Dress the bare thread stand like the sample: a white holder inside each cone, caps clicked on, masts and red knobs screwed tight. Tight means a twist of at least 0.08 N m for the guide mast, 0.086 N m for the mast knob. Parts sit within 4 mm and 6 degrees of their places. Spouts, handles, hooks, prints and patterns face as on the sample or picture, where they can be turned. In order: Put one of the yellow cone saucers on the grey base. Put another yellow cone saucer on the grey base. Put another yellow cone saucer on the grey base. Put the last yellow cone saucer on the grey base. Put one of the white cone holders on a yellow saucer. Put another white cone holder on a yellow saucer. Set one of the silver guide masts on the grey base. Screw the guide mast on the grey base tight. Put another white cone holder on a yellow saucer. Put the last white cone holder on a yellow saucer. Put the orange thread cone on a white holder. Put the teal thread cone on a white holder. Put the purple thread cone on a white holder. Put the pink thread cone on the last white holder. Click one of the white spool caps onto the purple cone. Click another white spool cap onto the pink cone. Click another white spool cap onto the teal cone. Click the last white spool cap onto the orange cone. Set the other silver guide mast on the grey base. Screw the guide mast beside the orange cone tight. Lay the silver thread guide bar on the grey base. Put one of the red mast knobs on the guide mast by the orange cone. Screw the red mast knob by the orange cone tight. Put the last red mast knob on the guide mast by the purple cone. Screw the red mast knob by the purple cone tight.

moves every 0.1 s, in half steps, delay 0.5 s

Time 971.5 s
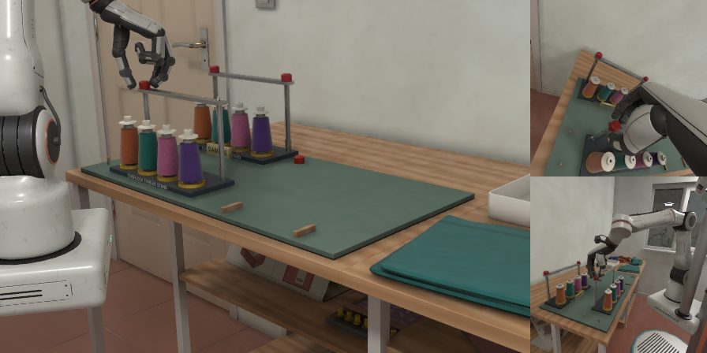C517 R424567676500600499594500535032t521539677i534593678m509593678r486557593l470555584e395485557

Rt502518494i498489497m499492497r500500496l501501496
Rt502519494i498488496m500491497r500500496l501501496
R502496498500502500500r500500496
R500496498500506500500t502520493r499501496l500501497
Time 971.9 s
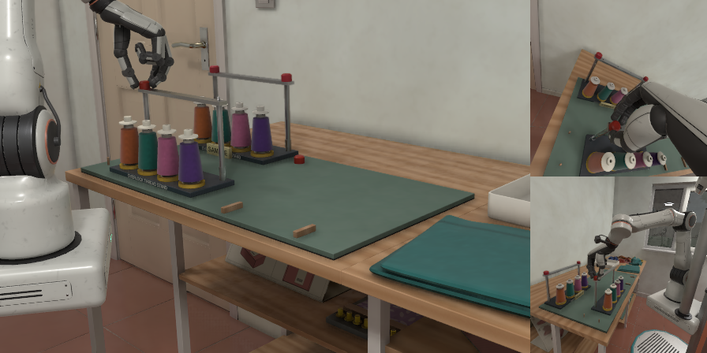C517 R424567676500600500594500535019t521547676i533588678m509588677r486557593l470555584e395485557

R500496498500518500500t502521493i498488496m500491496r499501496l500501497
R500498498500536500500t503522493m499490496r500501496l500501497
R500498498500550500500r500501496l500501497
R500498498500558500500t505523492
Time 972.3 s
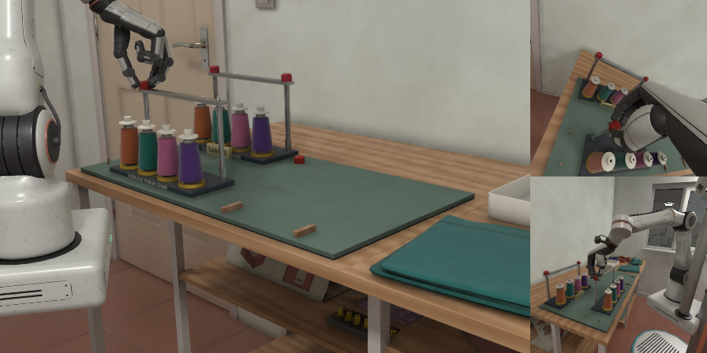C517 R424567676500600500594500535017t521548676i534587678m509586677r486557587l471556578e395485557

R502498498498562500500t507524492i497488496m500489495r499502498l500501498
R502498498498562500500t509525491i497487496m500488495l500501499
R500498498498548502500t511528490i497486495m500487494r499502499
R500498498498522502500r500502499
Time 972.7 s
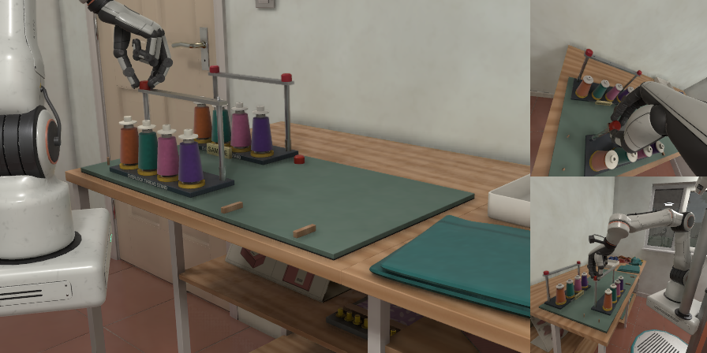C517 R424567676500600500599500511016t518549675i534586678m508586677r486558582l470558574e394487564

Rt513527490
Rt514528490
hold
R500498498500498500500t507514496i498493498m499494498
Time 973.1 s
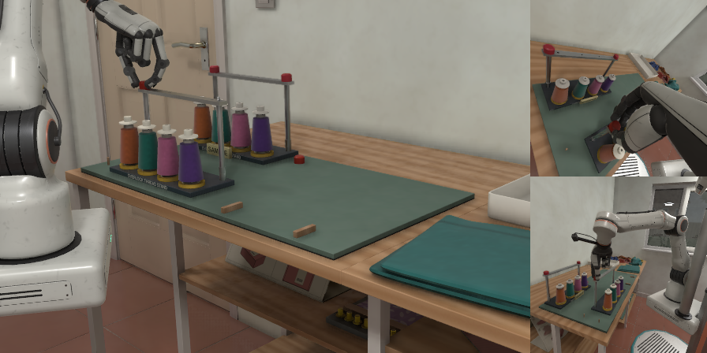C517 R424567676501600501596499472015t514549675i534585677m509585677r486560580l469559572e393492575

R500498498500490500500t499500500i500499500m500499500
R500496498500484500500t500499500i500501500m500501500
R500496498500484502500t500499500i500502500m501502500
R500498498500488500500t501499500i500502500m500502500
R500498498500494500500t501498500i500502500m500503500
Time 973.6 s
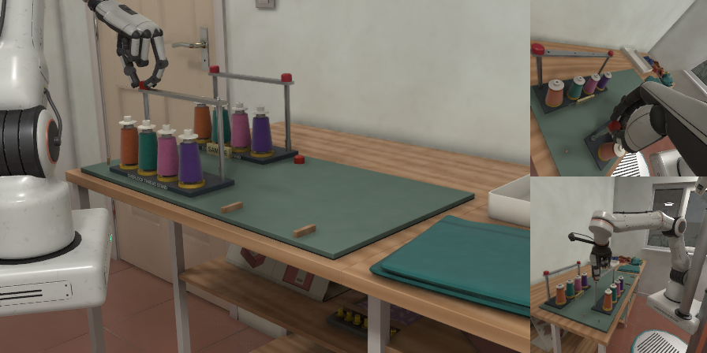C517 R424567676500600500595500468014t515549675i535585677m509585677r486561579l469559572e394494579

Rt504491500i499507500m500509500r500498505l501498504
Rt505491501i499507500l500498504
Rt505494501m500505501r500498510l501497508
R504494496502498500500t503498501r500498507l500499505
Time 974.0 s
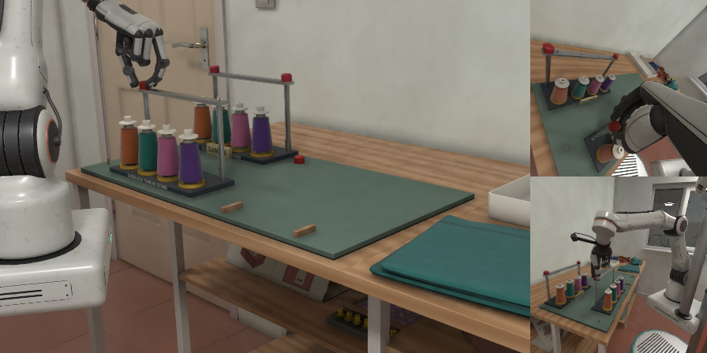C517 R424567676500600499597500477019t514547675i535587678m509587677r486561579l469559572e394493576

R515480495502496500500r500500505l500500504
R533470493500492500500t501500500r500500503l501500502
R565488490500484500500t501500500r500500503l501500502
R594510487500474500500l501500502
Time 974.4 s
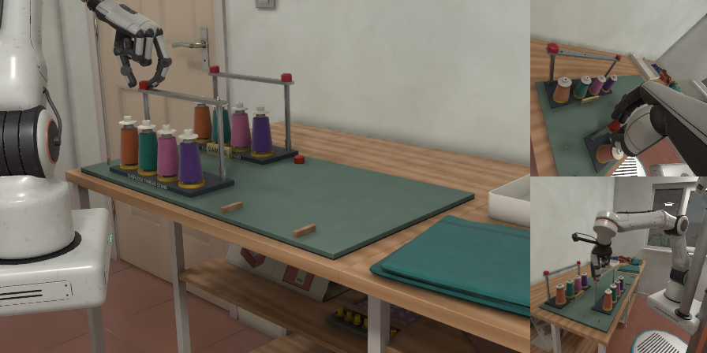C517 R424567676500600499598500480033t518539676i534593678m509595677r486559583l469558575e393492575

R608524482500472500500r500499502l500500502
R620536482500472496500t499520498
R627540480499470494500t495541497l500499501
R629550476497470492500t493553496
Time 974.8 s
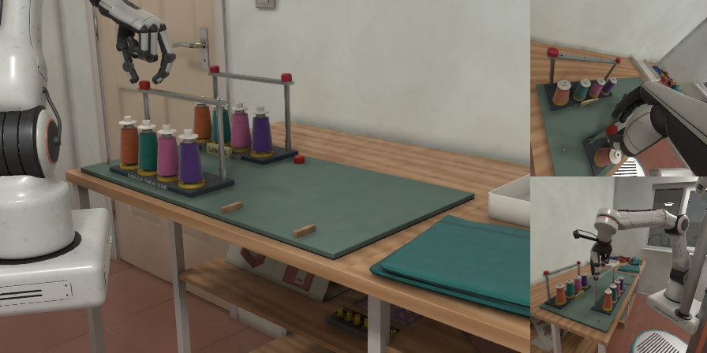C517 R427563676500600500599500483037t520537677i534595678m509596678r486558591l469556581e395491573

R610532483503470490500t499511498
R606520482503470492500t500495501
R606522482503470494500t501490502
R610526485502470496500
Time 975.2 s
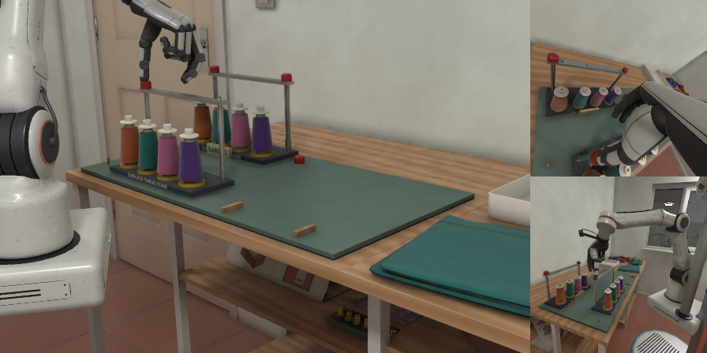C517 R446564674496600501600504503075t527499677i534595678m509596678r486557594l469556584e400488565

R608524484502472496500
R610524485502472496500
R608524484504472498500
R606528484504472498500
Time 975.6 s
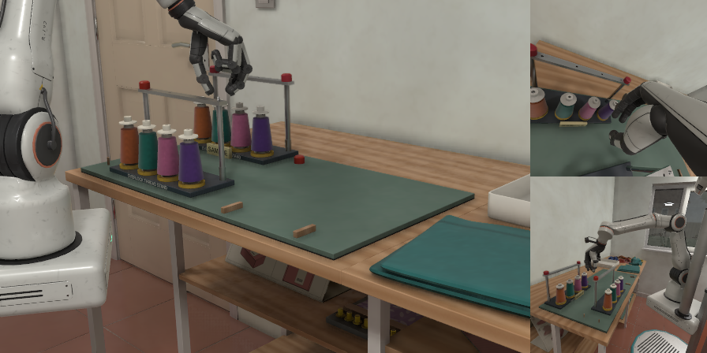C517 R472572669498600498597502525031t521543675i534595678m509596678r486557594l469555584e406487562

R594542485502470498500
R578562487502468498500
R545584492504470498500
R519592494504474496500
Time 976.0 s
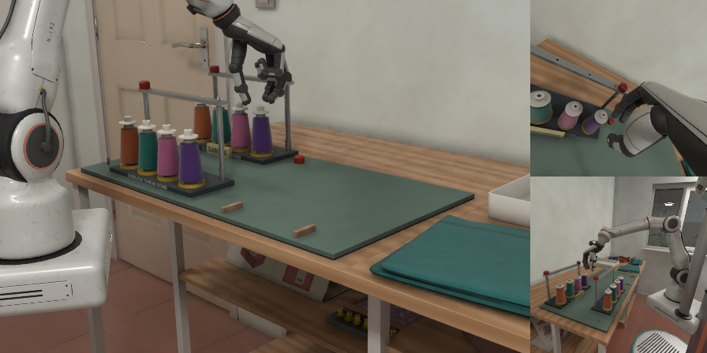C517 R495578667499600498589502546037t521538676i534595678m509596678r486557594l469555584e415489563

R502574496502484496500
R498548496502494498500
R498522498
R498510498
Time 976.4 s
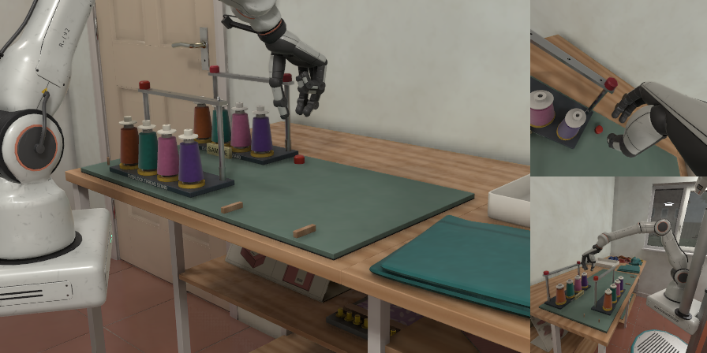C517 R515588664499600498575502566037t521538676i534595678m509596678r486557594l469555584e427494566

hold
hold
R498498498
hold
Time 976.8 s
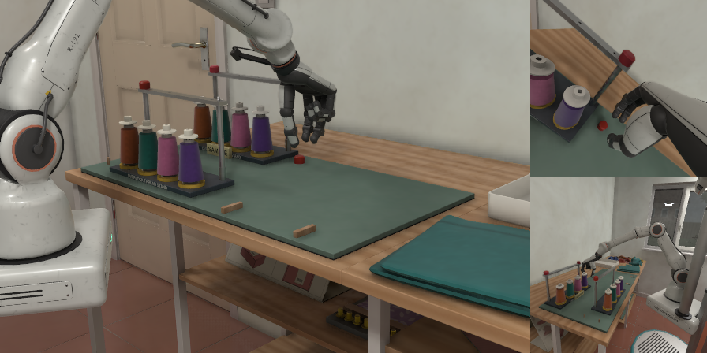C517 R518604663500600499566501575037t521537676i534595678m509596678r486557594l469555584e432498569

hold
hold
hold
hold
R496496498
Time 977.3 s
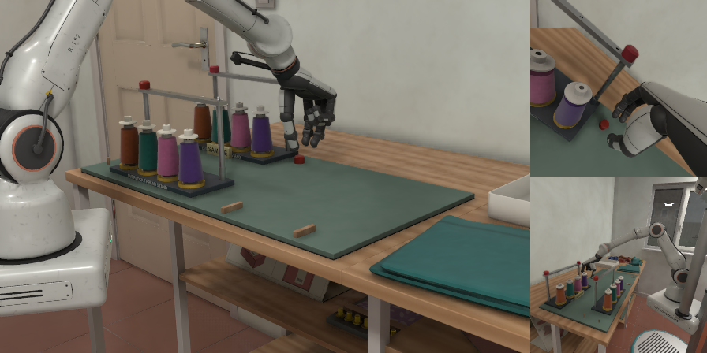C517 R518605664500600500566500575037t521537676i534595678m509596678r486557594l469555584e432498569

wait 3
R493510509500498500500
R488524519
R488530519
R493528513
R495524506
R496520500
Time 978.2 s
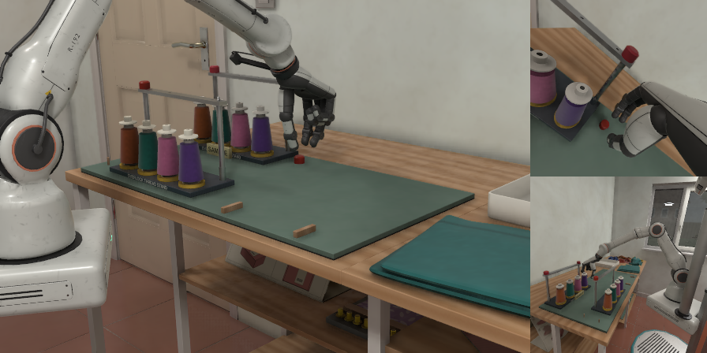C517 R517605664500600500566500575037t521537676i534595678m509596678r486557594l469555584e432498569

R498512496
hold
hold
hold
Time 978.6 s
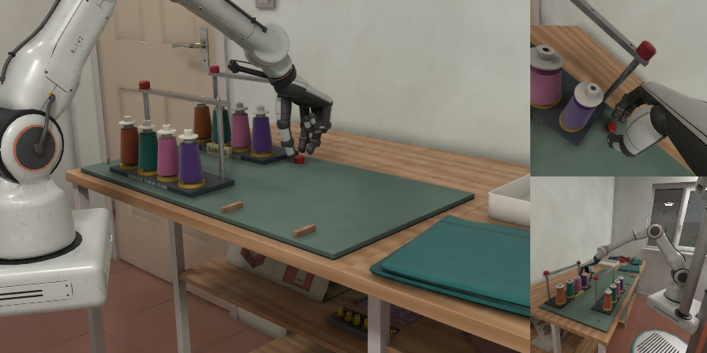C517 R516611668500600499566500576037t521537676i534595678m509596678r486557594l469555584e434501572

Rt500506500i499495500m500494500
R498498500t500511500i499489500m500489500
R498500500t500512500i500488500m500488500
Rt500503500i500496500m500499500
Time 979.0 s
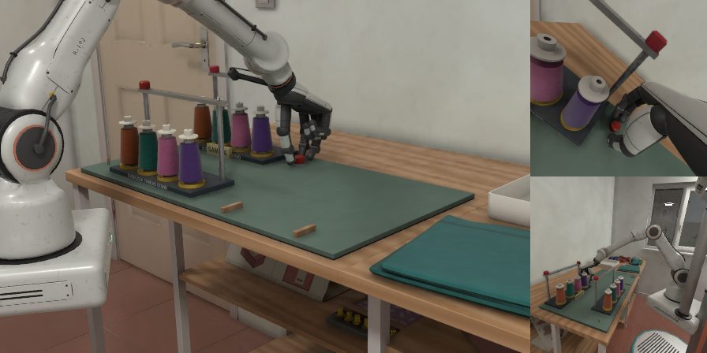C517 R516614668500600499566500576037t521537676i534595678m509596678r486557594l469555584e434502573

Rt500504498i500500499m500499498r500500499l501500499
Rt501511496i499497498m500496497r500500496l501501497
Rt502517494i498493497m499492496l501501496
Rt501515495r500500496l501501496
R498494498i499492498m500491497r500500496l501501497
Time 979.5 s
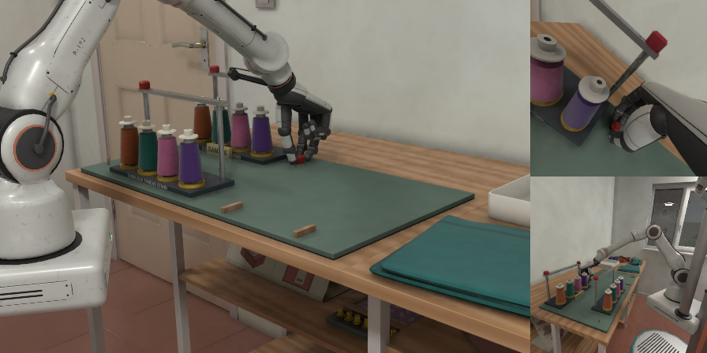C517 R516614668500600499566500576019t521545677i534586678m509586679r486557594l469555584e434502573

R498474496t501514496r500500496l501501497
R499454492500498500500r500501496l500501497
R499440470500488500500r500501496l500500497
R497436445500476500500m499492497r499501496l500501497
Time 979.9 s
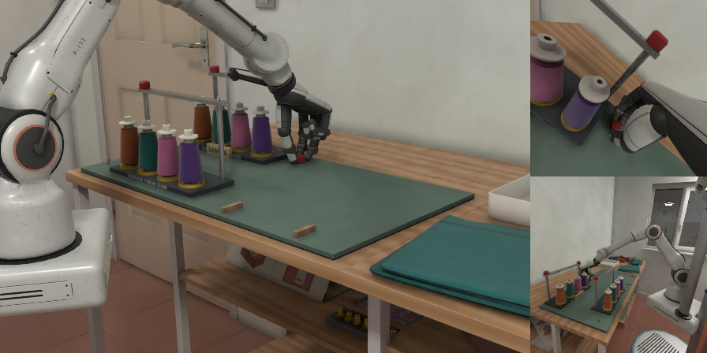C517 R515615668500600499566500576017t522548675i533587678m508587677r486557590l470556580e434502573

R499438428500470500500
R498442421500468502500r499501497l500501497
R491446423500466502500
R485446428500464502500i498492497r500502498l500501498
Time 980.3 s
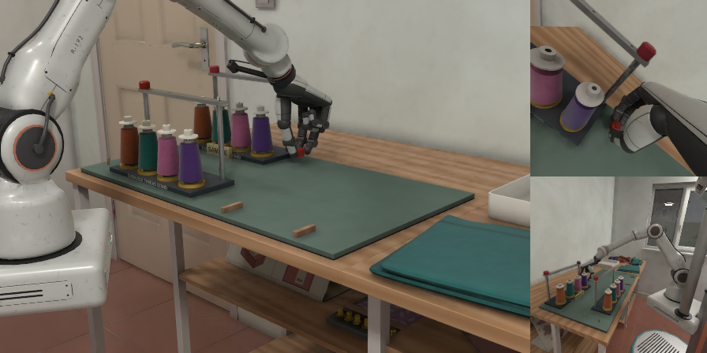C517 R515608667500600499564500577017t522548675i534586678m509586677r486557585l470558577e433500572

R476448433500462502500
R472450437498462504500
R465452442498462504500r499502499
R461454448498462502500
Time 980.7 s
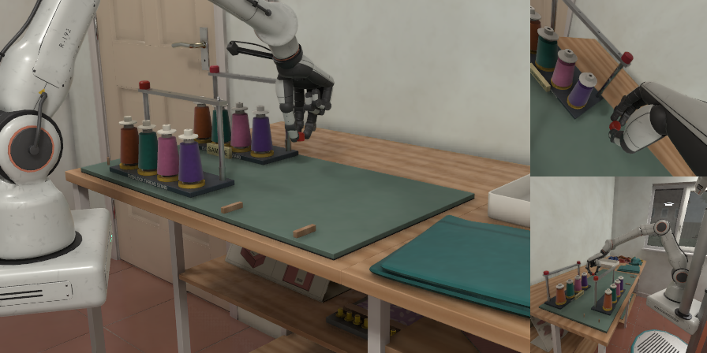C517 R515596652501600500546500589017t522548675i534586678m508586677r486558581l469559573e430493561

R454456453498462502500
R450456459498464504500
R443454462498464504500
R439454470498462504500
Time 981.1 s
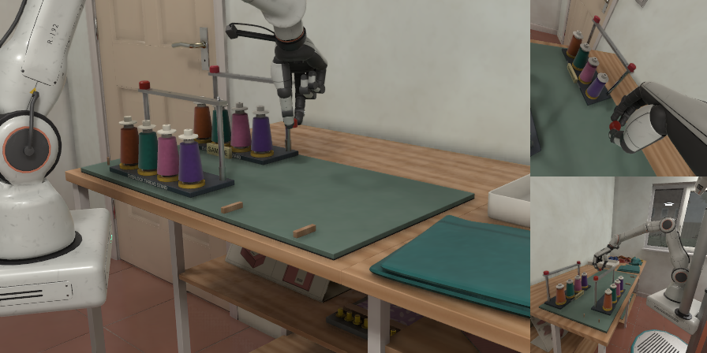C517 R510585638501600500520500598017t522548676i533586677m508586677r486560580l469559572e425489552

R430452477498462504500
R423452484498462504500
R417450490498462504500
R418452494498464504500
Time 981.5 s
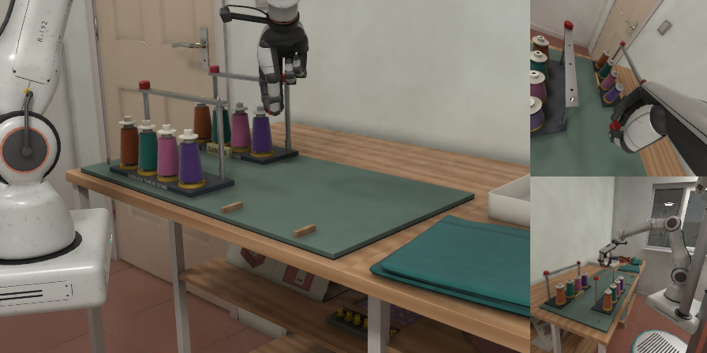C517 R500575629502600500492500600017t522548676i533586677m508586677r485561579l469560572e420486546

R434472496498472504500
R460502496498484504500
R482514496498492504500
R492508497
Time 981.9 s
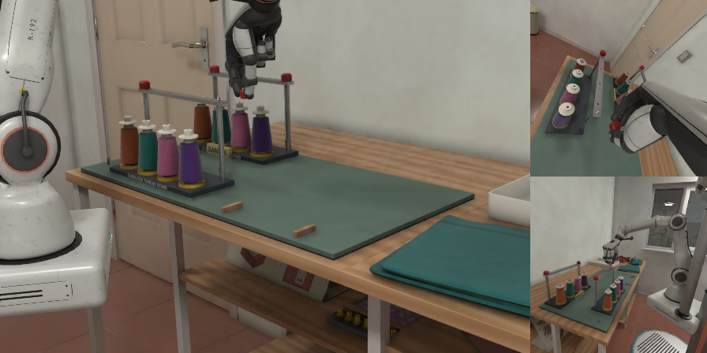C517 R484565626502600500465500594017t522548676i533586677m508586677r485561579l469560572e414484543

hold
R498500498
hold
hold
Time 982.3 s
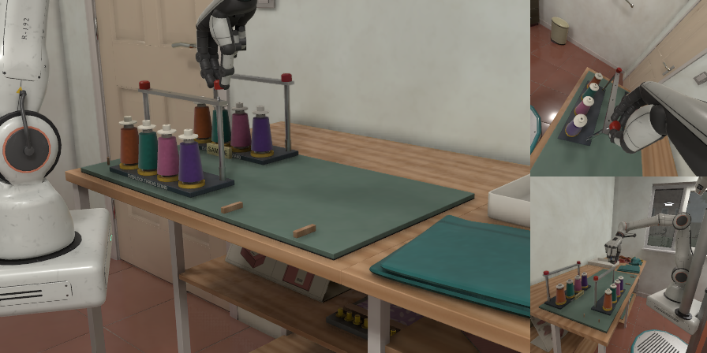C517 R473562625501600500449501586017t522548676i533586677m508586677r485561579l469560572e409483541

hold
R498504496502500502500t500515496
R499510494502500504500
R500512496
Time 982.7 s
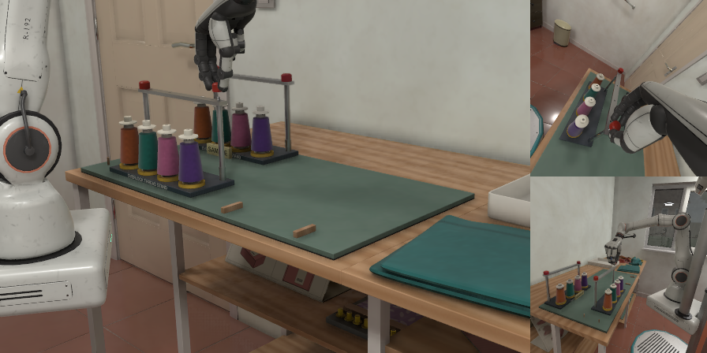C517 R472562625500600499449501586017t522548676i533586677m508586677r485561579l469560572e410483542

R500510498
R498508498
R498508496
hold
hold
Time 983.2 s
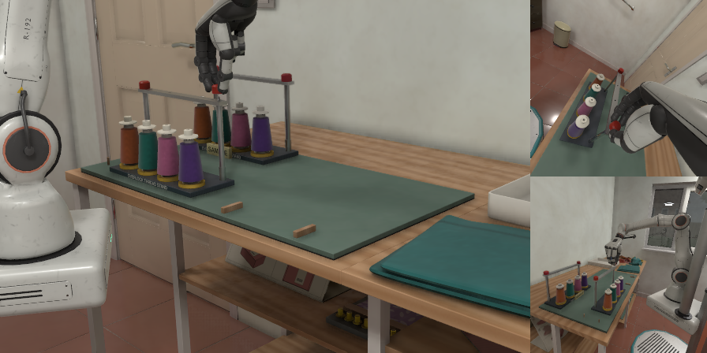C517 R472564625498600500449499586017t521547676i533586677m508586677r485561579l469560572e410483542

R498498498
hold
Rt500514496i499493498m500494498
R500498498502508500500t500512496i499494498
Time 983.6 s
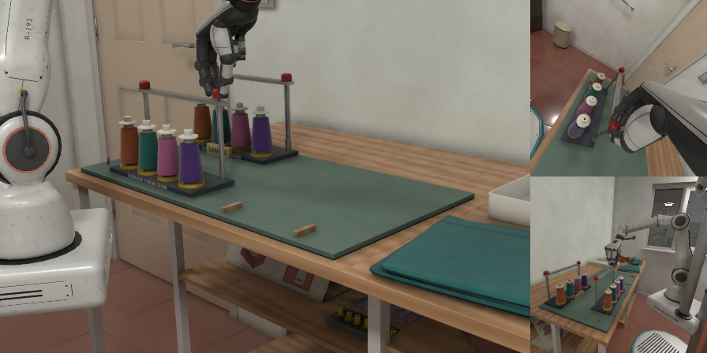C517 R472566625498600500449499586017t521547676i533586677m508586677r485561579l469560572e411483542

R498500498502520500500t500511497m500495498
R498500498500546500500t500510497i499495498
R498500498500570500500t500509497
R496500496500574498500i499495499m500496499
R496500496502568498500t500509498
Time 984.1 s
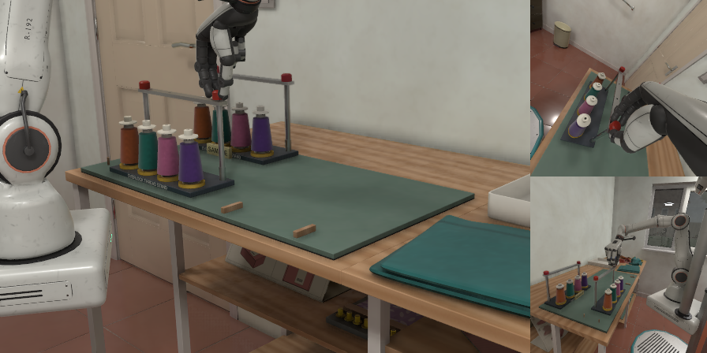C517 R472566625498600500449499586017t521547676i534586677m508586677r485561579l469560572e411483542

R498500498502564498500i499496499
R498500498500558498500t501508498
R498500498500550498500
R498500498500544498500
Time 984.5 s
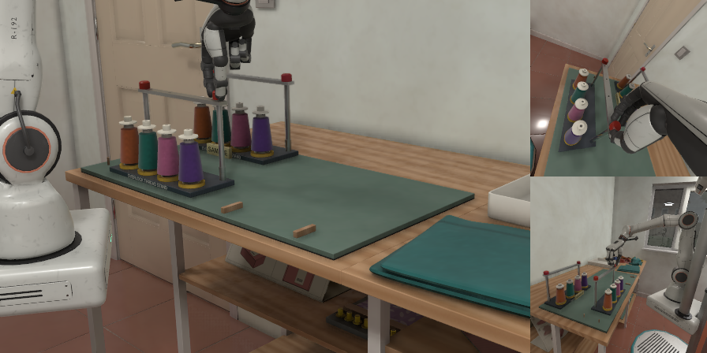C517 R472566625497600500485499599018t521547676i534586677m508586677r485561579l469560572e402481536

R498500498500544498500
R498500498500544498500
R498500498498542498500
R498500500498542498500
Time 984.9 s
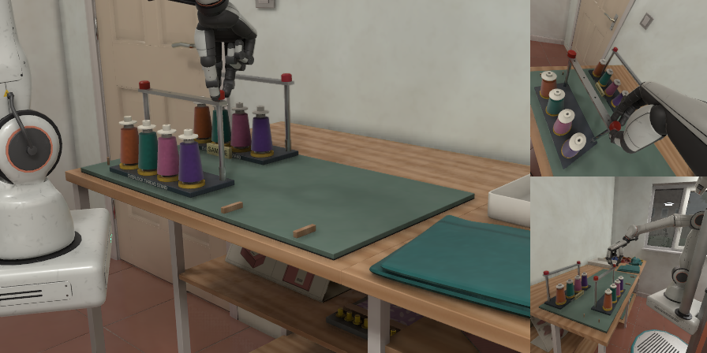C517 R472566625498600501531499595018t521547676i533586677m509586678r485561579l469560572e390481528

R498502500500544500500
R498500500500544500500
R498500500498544500500
R498502500498550500500
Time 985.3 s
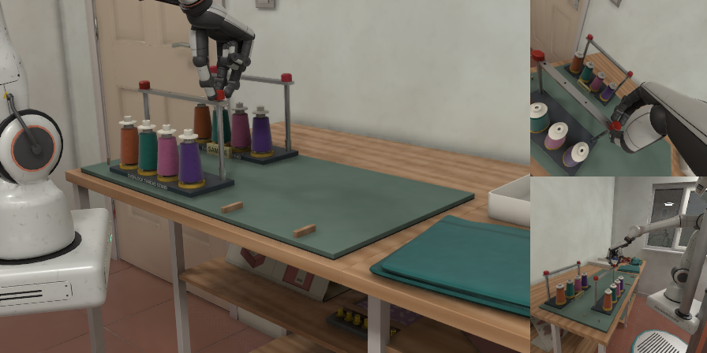C517 R471566625499600502560499580018t521547676i534586678m509587678r485561579l469560572e386482522

R498502500498556500500
R500500500498558500500
R500500500498568500500
R500500500498586500500
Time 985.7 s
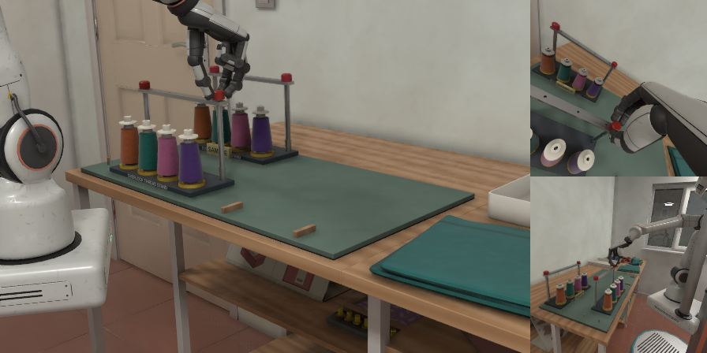C517 R471566625500600503583499556018t521547676i533586677m509587678r485561579l469560572e386482519

R500502502498596502500
R500502502498600502500
R502500500496602502500
R502500500496602502500
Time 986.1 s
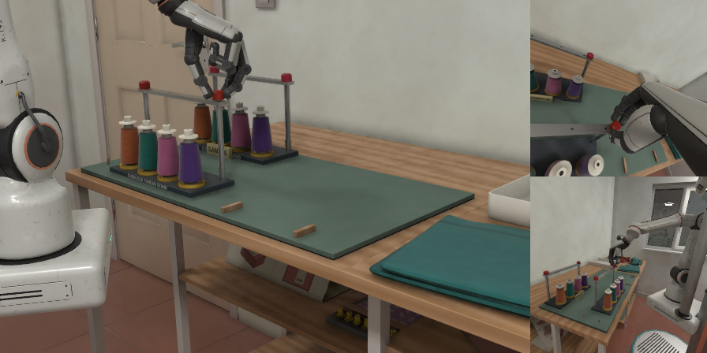C517 R471566625501600503599498517018t521547676i533586677m509587678r485561579l469560572e390481522

R502502500498604504500
R502502500500604504500
R502502500500598504500
R502502500498580504500
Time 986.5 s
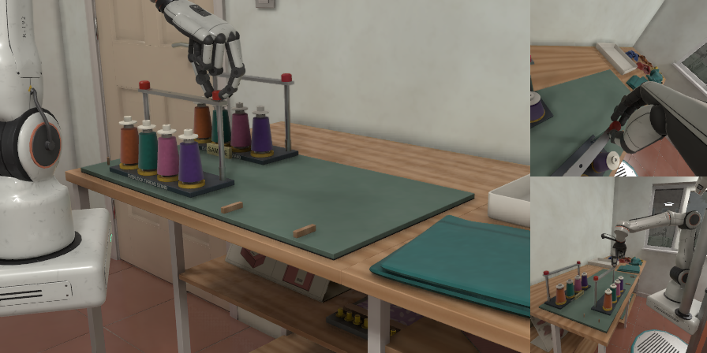C517 R472566626503600502586498448018t521547676i533586677m509587678r485561579l469560572e399481540

R500502498500562504500
R500502498500548502500
R500500500500534502500
R500500500500518502500
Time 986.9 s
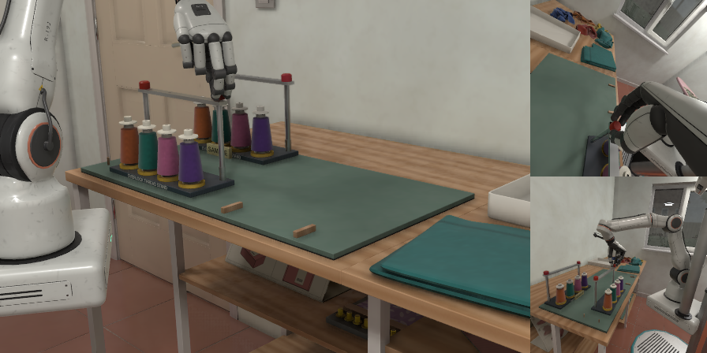C517 R472566626504600500525499403018t520547676i533586677m509587678r485561579l469560572e410488563

R500502498502508502500
Rt502508498m500495498
hold
hold
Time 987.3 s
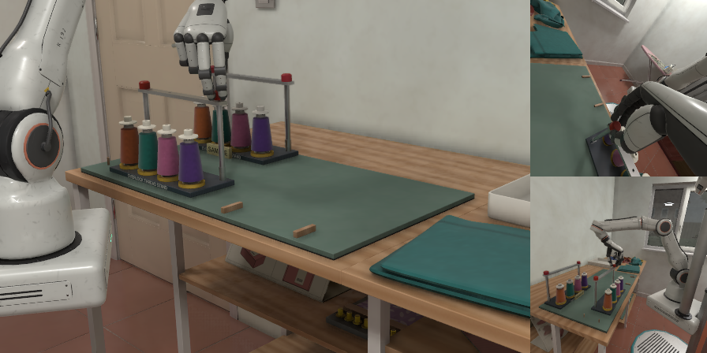C517 R472566626503600497482498402018t520547676i533586677m509587678r485561579l469560572e418494572

Rt501504499i499498499m500498499
Rt500501500i500499500m500499500
R498500500500496500500t500499500i500501500m500501500l500500501
R498500498500486502500t500498500i500502500m500502500l500500501
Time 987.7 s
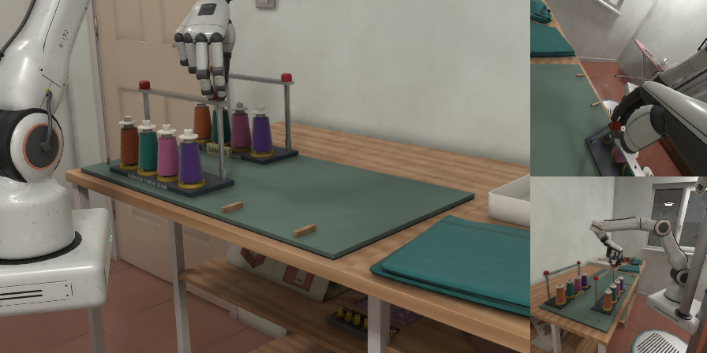C517 R472566626502600498476498403018t521547676i533586677m509587678r485561579l469560572e420495573

R498500498502454502500t500498500i500502500m500502500l501500500
R496500498502424502500t500497500i500503500m500503500l501500500
R494498497502406500500t500497500i500503500m500504500
R496496496502398500500t500497500i500503500m500504500r500499502l500499502
R496496496502396502500t501497500i500503500r500500505l501497507
R496496496500398502500r500498505l501498505
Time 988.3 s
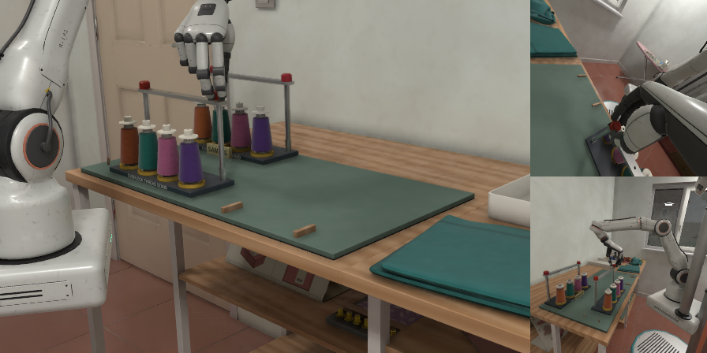C517 R472566626502600497480498402021t521545676i533587677m509588678r485561580l468560572e419495573

R496498496500398500500r501497509l501498507
R496496496502398498500t500499501l501499506
R496496496502398498500r500501505l501499505
R498496496502402498500r500500503
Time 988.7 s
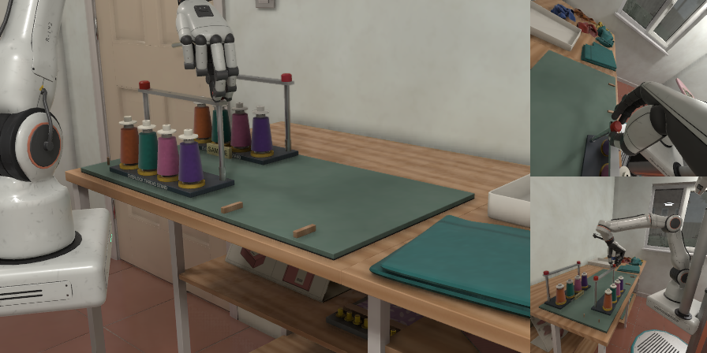C517 R472567626501600499544499410029t520542676i533591677m509593678r485561580l468559573e409487561

R500498496504414498500l501500502
R498498496504426500500r500499502
R498496496504434500500
R502496496504442500500
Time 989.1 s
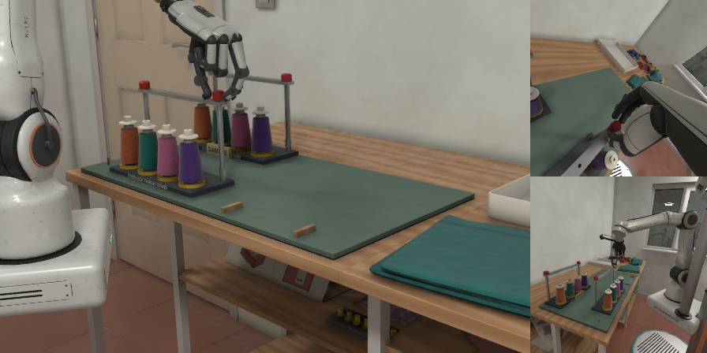C517 R472567625499600498594500467033t521539676i533593677m509594678r486557590l469556581e399481540

R503496494502450498500
R503498494502456498500
R500496496502456500500
R502498496502456500500
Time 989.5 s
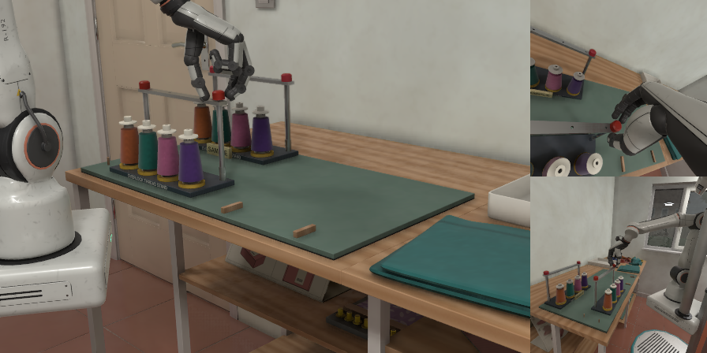C517 R471567625500600498595501531033t521539677i533593677m509594678r486557593l470556585e391481524

R502498498502456500500
R502498498502456502500
R502498498502456502500
R500498498502456502500
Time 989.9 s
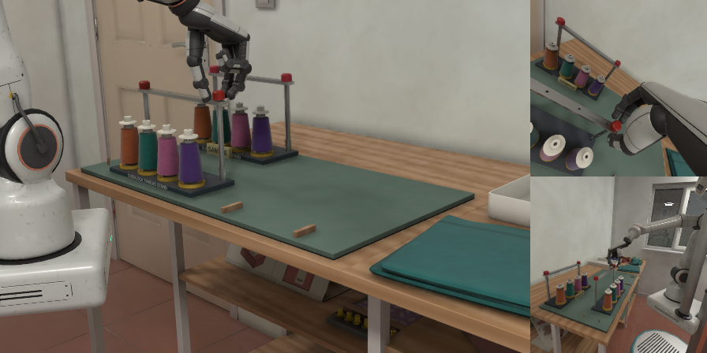C517 R471567625501600498575501566033t521539677i533593677m509594678r486557594l470556585e387482521

R500498498502452502500
R500498498502446502500
R502498498502442502500
R502498498500440502500
